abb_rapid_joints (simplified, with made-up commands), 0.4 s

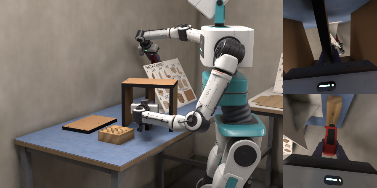R joints 103 64 -118 43 61 -90 100, 372 -805 238, -36 -61 -71, 86 -51 1, 42. L joints 22 9 -40 78 112 -63 -91, 383 -145 125, -16 -99 2, 99 -16 0, 18. Torso joints 378. Base. Camera 299 1928 605, 6 -98 -21, -100 -6 0
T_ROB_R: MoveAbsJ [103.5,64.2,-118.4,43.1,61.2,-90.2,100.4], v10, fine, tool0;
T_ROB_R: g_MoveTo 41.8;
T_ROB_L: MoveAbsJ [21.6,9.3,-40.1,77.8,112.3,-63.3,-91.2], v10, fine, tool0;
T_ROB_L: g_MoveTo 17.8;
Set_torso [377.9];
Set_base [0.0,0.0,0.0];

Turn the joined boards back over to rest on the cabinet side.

T_ROB_R: MoveAbsJ [105.3,64.8,-118.0,43.9,60.3,-91.7,99.5], v20, fine, tool0;
T_ROB_R: g_MoveTo 32.3;
T_ROB_L: MoveAbsJ [22.1,10.0,-40.6,79.0,111.3,-62.8,-89.3], v20, fine, tool0;
T_ROB_L: g_MoveTo 0.0;
Set_base [0.1,0.0,0.0];
